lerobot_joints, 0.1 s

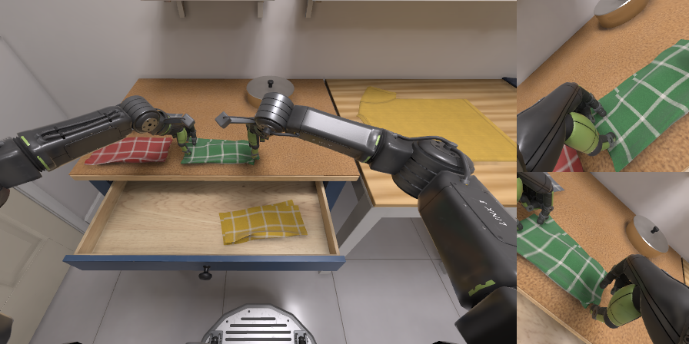R joints 75 18 -78 89 -135 74 -117, 562 17 859, -1 8 -100, 99 17 0, 18, tips 15 24 125, 15 69 125, 7 44 74, -10 40 66, -21 39 59. L joints 80 46 -90 85 65 -48 38, 609 218 824, -1 -8 -100, -98 18 -1, 17, tips 15 -24 125, 15 -69 125, 6 -43 74, -10 -41 66, -21 -39 60. Torso joints 342. Base. Head 0 50. Camera 100 1 1306, 64 0 -77, 0 -100 0
{"right_j1.pos": 74.6, "right_j2.pos": 17.7, "right_j3.pos": -77.7, "right_j4.pos": 89.1, "right_j5.pos": -135.1, "right_j6.pos": 74.4, "right_j7.pos": -116.8, "right_grip.pos": 18, "right_thumb_x.pos": 14.8, "right_thumb_y.pos": 23.9, "right_thumb_z.pos": 124.5, "right_index_x.pos": 15.0, "right_index_y.pos": 69.4, "right_index_z.pos": 125.3, "right_middle_x.pos": 6.6, "right_middle_y.pos": 44.0, "right_middle_z.pos": 74.4, "right_ring_x.pos": -9.7, "right_ring_y.pos": 40.1, "right_ring_z.pos": 66.2, "right_little_x.pos": -21.3, "right_little_y.pos": 39.1, "right_little_z.pos": 59.3, "left_j1.pos": 79.9, "left_j2.pos": 46.1, "left_j3.pos": -89.7, "left_j4.pos": 84.8, "left_j5.pos": 65.1, "left_j6.pos": -48.3, "left_j7.pos": 38.4, "left_grip.pos": 18, "left_thumb_x.pos": 15.0, "left_thumb_y.pos": -24.2, "left_thumb_z.pos": 124.6, "left_index_x.pos": 15.1, "left_index_y.pos": -69.3, "left_index_z.pos": 125.4, "left_middle_x.pos": 6.5, "left_middle_y.pos": -43.5, "left_middle_z.pos": 74.0, "left_ring_x.pos": -9.8, "left_ring_y.pos": -40.5, "left_ring_z.pos": 65.9, "left_little_x.pos": -21.4, "left_little_y.pos": -38.9, "left_little_z.pos": 59.7, "t1.pos": 342.3, "forward.pos": 0.0, "left.pos": 0.0, "turn_left.pos": 0.0, "pan.pos": -0.1, "tilt.pos": 50.1}

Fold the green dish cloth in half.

{"right_j1.pos": 74.6, "right_j2.pos": 17.7, "right_j3.pos": -77.7, "right_j4.pos": 89.0, "right_j5.pos": -135.1, "right_j6.pos": 74.4, "right_j7.pos": -116.8, "right_grip.pos": 19, "right_thumb_x.pos": 14.8, "right_thumb_y.pos": 23.4, "right_thumb_z.pos": 124.9, "right_index_x.pos": 14.9, "right_index_y.pos": 69.6, "right_index_z.pos": 125.3, "right_middle_x.pos": 6.6, "right_middle_y.pos": 43.9, "right_middle_z.pos": 74.5, "right_ring_x.pos": -9.7, "right_ring_y.pos": 40.8, "right_ring_z.pos": 65.8, "right_little_x.pos": -20.9, "right_little_y.pos": 39.0, "right_little_z.pos": 59.1, "left_j1.pos": 79.2, "left_j2.pos": 45.9, "left_j3.pos": -89.8, "left_j4.pos": 84.5, "left_j5.pos": 64.6, "left_j6.pos": -47.6, "left_j7.pos": 38.6, "left_grip.pos": 18, "left_thumb_x.pos": 14.8, "left_thumb_y.pos": -24.3, "left_thumb_z.pos": 123.9, "left_index_x.pos": 14.9, "left_index_y.pos": -68.9, "left_index_z.pos": 125.3, "left_middle_x.pos": 6.4, "left_middle_y.pos": -43.5, "left_middle_z.pos": 73.6, "left_ring_x.pos": -9.8, "left_ring_y.pos": -40.5, "left_ring_z.pos": 66.1, "left_little_x.pos": -20.8, "left_little_y.pos": -39.0, "left_little_z.pos": 59.1, "t1.pos": 342.3, "forward.pos": 0.1, "left.pos": 0.0, "turn_left.pos": 0.0, "pan.pos": -0.2, "tilt.pos": 50.1}
